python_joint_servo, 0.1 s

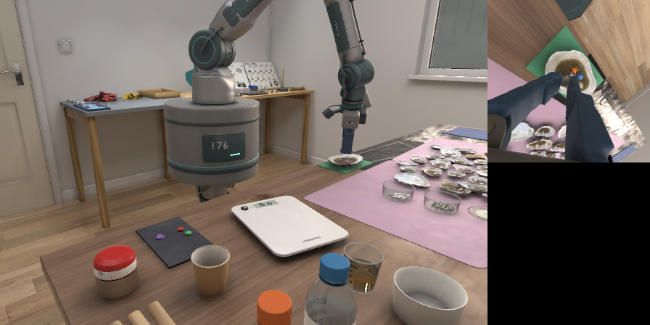R joints -47 42 118 37 27 -41, 291 380 65, -24 15 -96, -77 57 28, 13. Torso joints 206. Base. Camera 1151 -274 346, -90 31 -31, 33 95 0
arm.servo_j([-0.820, 0.741, 2.061, 0.650, 0.475, -0.716])
arm.gripper.move(0.013)
torso.move(0.206)
base.move(0.000, 0.000, 0.000)

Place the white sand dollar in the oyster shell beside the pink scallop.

arm.servo_j([-0.869, 0.775, 2.020, 0.690, 0.471, -0.704])
arm.gripper.move(0.012)
